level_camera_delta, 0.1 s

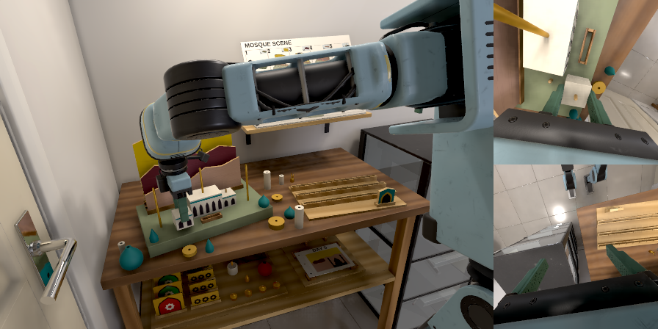R 543 234 865, 0 100 0, -96 0 -28, 110. L -193 426 658, 0 100 0, 45 0 -89, 43. Base. Camera 513, -2 41 91, 100 5 0

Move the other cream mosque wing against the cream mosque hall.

R500500500 L486483528500500500490 B500500500
